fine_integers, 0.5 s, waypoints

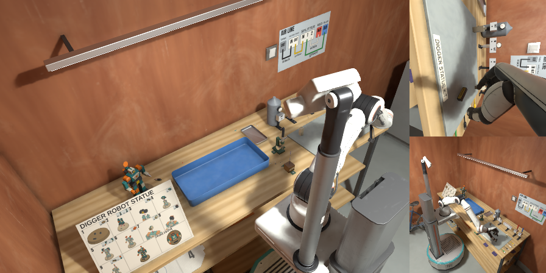R 348 -737 76, 28 -67 -68, 93 38 1, 40, tips 21 24 177, 21 109 178, 9 62 106, -14 57 93, -30 55 85. Base. Camera -346 647 1251, 66 -37 -65, -57 -81 -12
34797,-73736,7565,13425,19860,-5710,3984,2118,2420,17666,2116,10881,17805,899,6188,10554,-1397,5685,9332,-3042,5537,8459,0,0,0

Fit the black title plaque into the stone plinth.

35418,-73728,3641,13260,19930,-5671,3993,2117,2419,17666,2114,10887,17806,899,6200,10558,-1450,5716,9268,-3012,5537,8458,1,11,0
